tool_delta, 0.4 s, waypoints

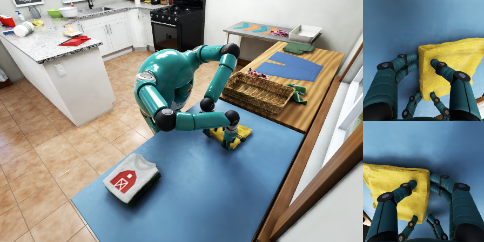R 249 764 661, 16 97 19, -67 24 -70, 27, tips 0 -22 146, 12 21 147, -12 21 147. L 164 761 754, 22 97 14, 78 -26 57, 27, tips 0 23 145, 12 -21 147, -12 -21 147. Base. Camera 1574, -2 66 75, 100 3 0

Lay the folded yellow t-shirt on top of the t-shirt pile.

R500502507500500500501t500500500i500500500m500500500 L500498506500500500499t500500500i500500500m500500500 B500500500
